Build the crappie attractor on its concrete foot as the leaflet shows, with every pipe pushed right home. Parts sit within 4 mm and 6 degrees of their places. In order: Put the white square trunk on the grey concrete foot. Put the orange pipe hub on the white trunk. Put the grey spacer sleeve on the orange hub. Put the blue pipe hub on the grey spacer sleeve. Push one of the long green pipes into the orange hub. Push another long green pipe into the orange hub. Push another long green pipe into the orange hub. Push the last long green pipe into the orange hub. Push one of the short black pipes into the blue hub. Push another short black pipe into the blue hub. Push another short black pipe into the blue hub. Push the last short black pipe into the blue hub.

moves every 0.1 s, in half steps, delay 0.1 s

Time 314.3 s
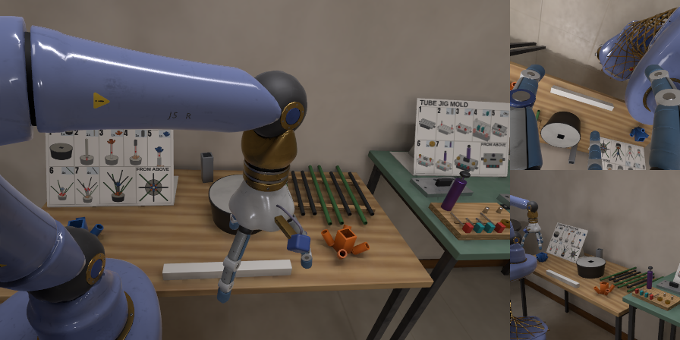C532 R506590329500600500400500504142t500418647i571541647m429541647e435520290

hold
R500494500
R500482500e500484500
R500468500e500466500
R500454500e500456500
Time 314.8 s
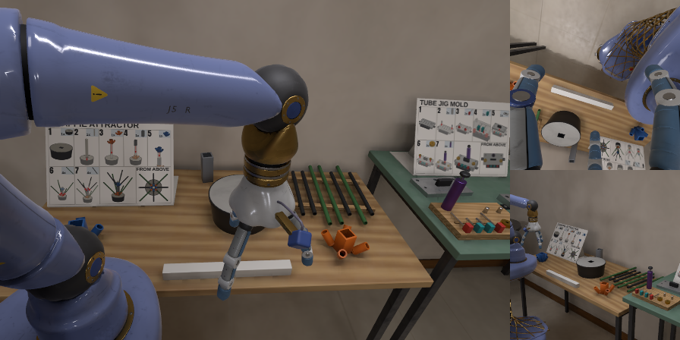C532 R506586329500600500400500504142t500418647i571541647m429541647e435517290

R500448500e500456500
R500448500e500456500
R501454502e500456500
R500458500e500456500
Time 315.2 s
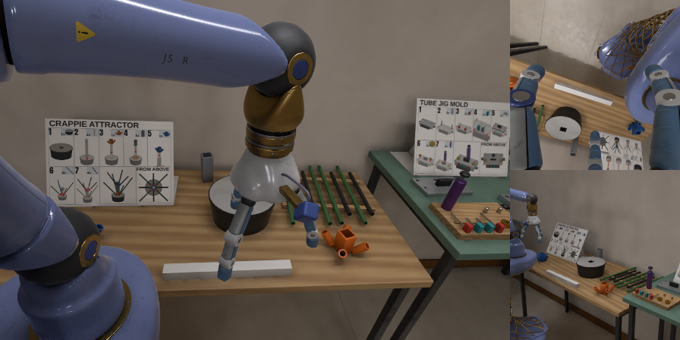C532 R506575329500600500400500504142t500418647i571541647m429541647e435507289

R500458500e500456500
R500456500e500456500
R500464500e501456502
R500478500e501466502
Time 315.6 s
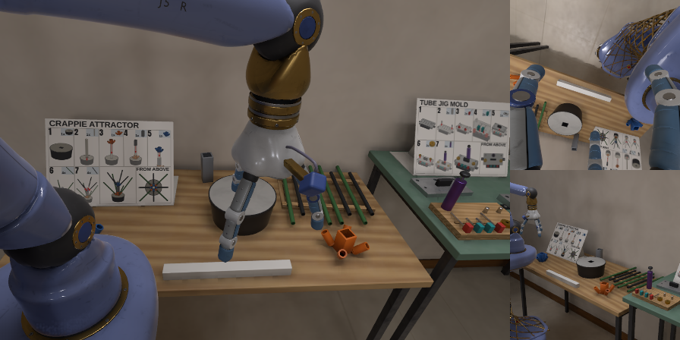C532 R506567329500600500400500504142t500418647i571541647m429541647e435498290

hold
hold
R498500501
hold
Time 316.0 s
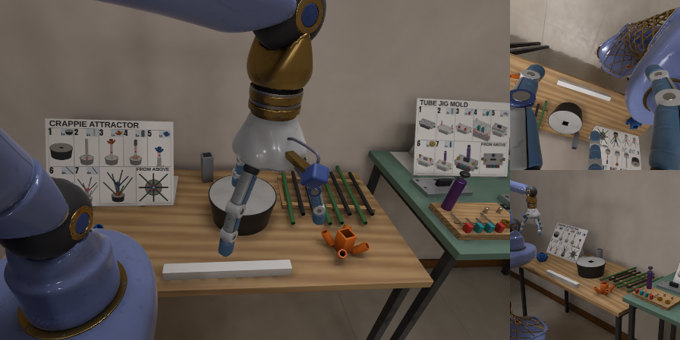C532 R506566329500600500400500504142t500418647i571541647m429541647e435496290

hold
B499498502
B497493507
B494485514
B492477521
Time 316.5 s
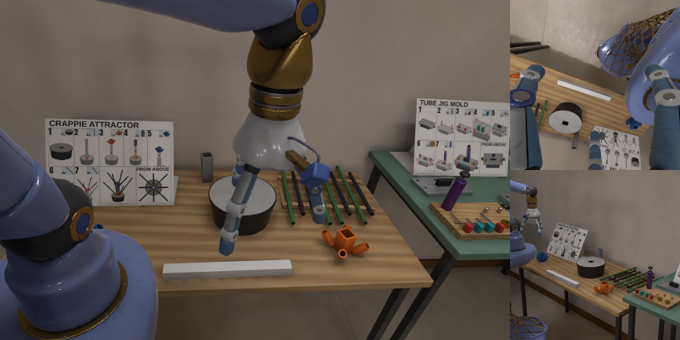C532 R507566329500600500400500503142t500418647i571541647m429541647e436496289

B489470527
B487465531
B486462534
B486460537
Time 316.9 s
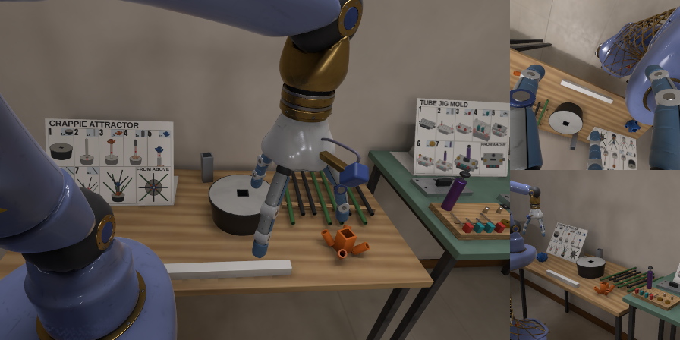C532 R519566330500600500400500494142t500418647i571541647m429541647e454496284

B486461536
B487463533
B488468528
B490473524
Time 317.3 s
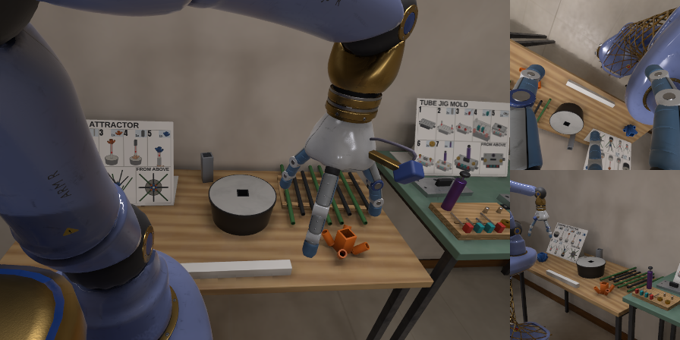C532 R532566332500600500401500484142t500418647i571541647m429541647e471496280

B493481518
B496490510
hold
hold
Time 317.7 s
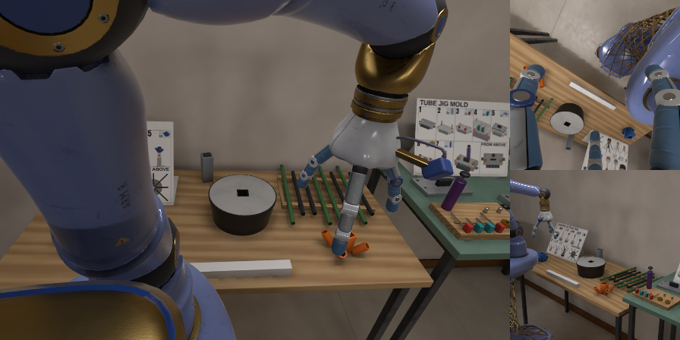C532 R538566334500600500402500480142t500418647i571541647m429541647e478496279

hold
hold
R491510512500502500500t500505500i495497500m505497500
R480524526500504503500t500511500i491495500m509495500
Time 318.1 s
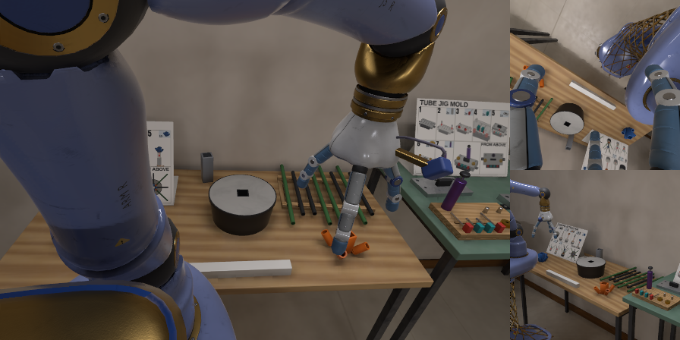C532 R537566334500600500402500480142t500418647i571541647m429541647e477496280

R469542545499514506500t500512500i490494500m510494500
R463558560500528510500t500510500i491495500m509495500
R460572566501540514500t500507500i491495500m509495500
R459580568500550516500t500505500i491495500m509495500
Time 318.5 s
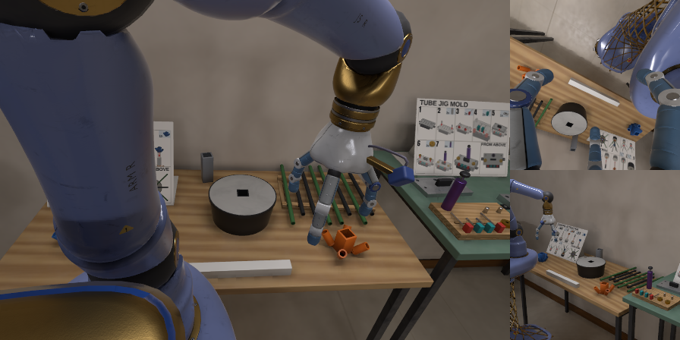C532 R532574342496600500401496491123t500431647i560535647m440535647e478493286

R458582566501554514500t500505500i491495500m509495500
R455584566503556510500t500506500i491495500m509495500
R452590565502558506500t500507500i491494500m509494500
R451592564501558504500t500508500i491494500m509494500
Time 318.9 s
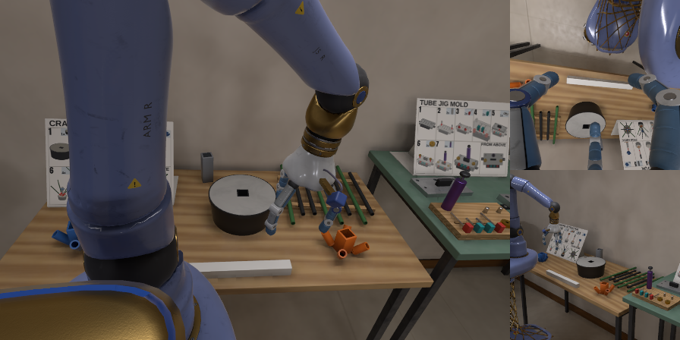C532 R521594358486599504407485532099t500439647i548528647m452528647e474489318

R452592563501558502500t500508500i490494500m510494500
R453592560502556499500t500508500i491495500m509495500
R452594558502556499500t500508500i495498500m505498500
R450596557500558500500t500508500i497498500m503498500
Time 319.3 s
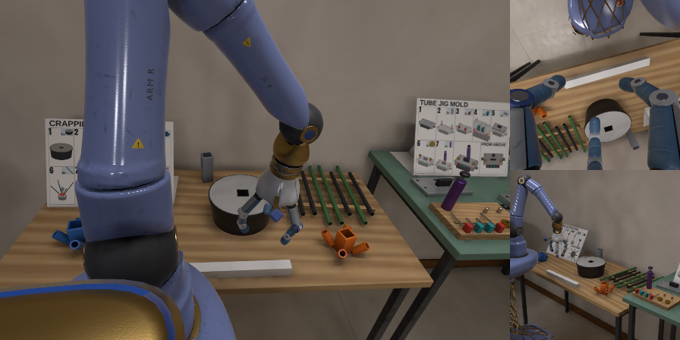C532 R510614371487599508427485567076t500449647i538521647m462522647e467495344

R452596555499558498500t500502499i498499499m502499499
R453594550499558496500t500506499i490494498m510494498
R453594544499556496500t500502500i499500500m501500500e480554579
R457592539499554496500t500505500e479560577
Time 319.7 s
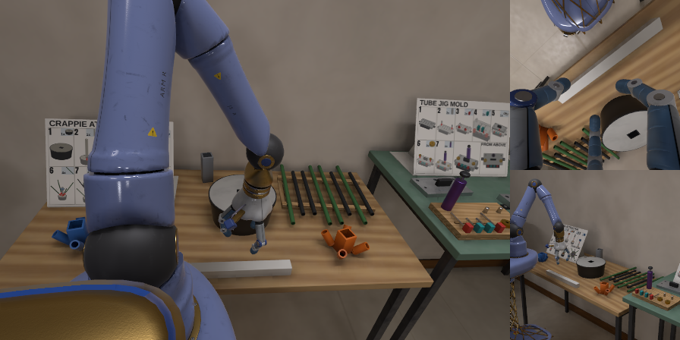C532 R501634382493599510460488591063t500455646i532518646m468518646e463505363

R465586530499544496500e485558568
R475574520500532497500e493554556
R487558510502518499500
R495538504502508499500
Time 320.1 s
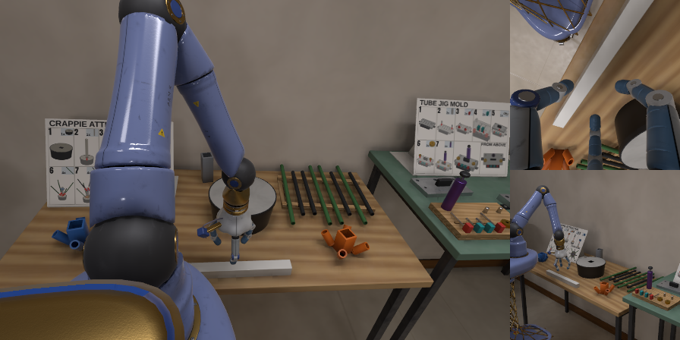C532 R494650387498600510486490598065t500458646i535520647m465520647e461515374

R498518501
hold
hold
hold
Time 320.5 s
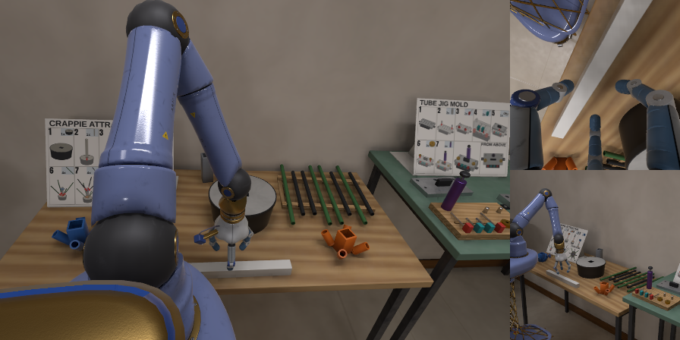C532 R494655388499599510489490599065t500459646i535520647m465520647e461519378

hold
R501522502
R501544502503500500500
R500556500
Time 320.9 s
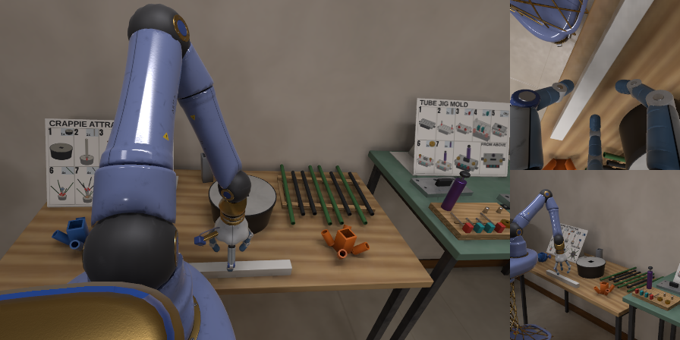C532 R494660388499599511489489599066t500459646i535520647m465520647e461524381

R500556500
R500544500
R500528500
R500512500
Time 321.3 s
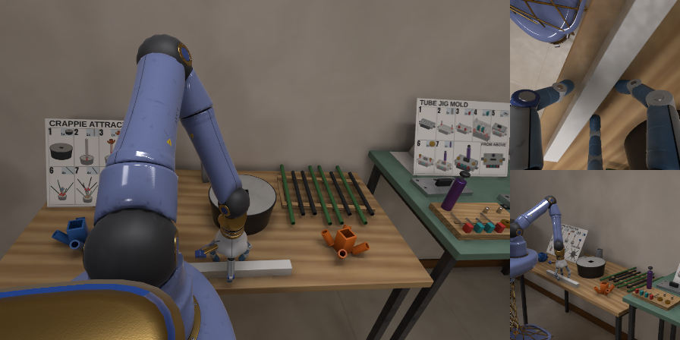C532 R494669388499599511489488599066t500459646i535520647m465520647e460534387

R500504500
R500500500
hold
Rt500510500i493496500m507496500
Rt500514501
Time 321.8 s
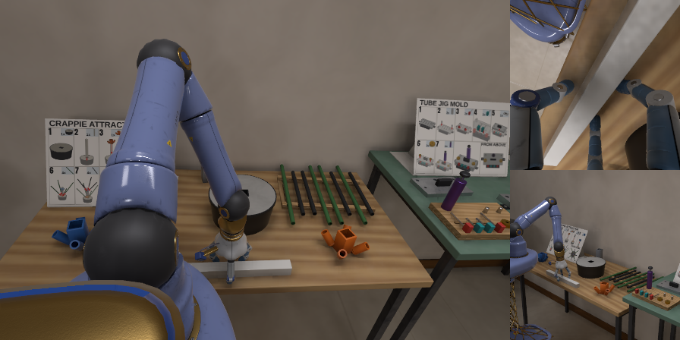C532 R494670388499599512489488599063t500460646i534520647m466520647e459535388

Rt500514501m506496500
Rt500509500
Rt500509499m502499500
Rt500512497i498498499m503497499
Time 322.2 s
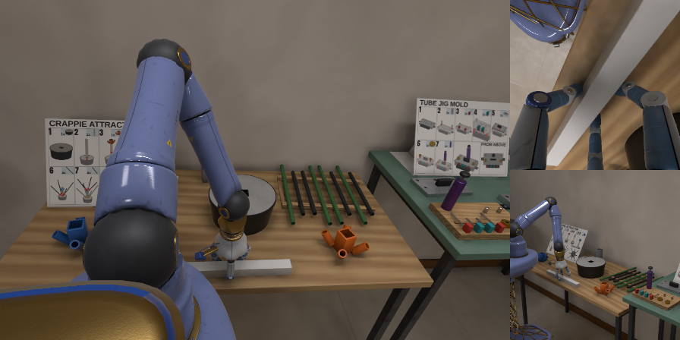C532 R494670388499599512489488599047t500472648i529518647m471518647e459535388

Rt500514496i497496499m504496499
Rt500514494i497494498m504493498
Rt500514493i496491498m504490497
Ri496488497m505487496
Rt500513493i495486497m505485496
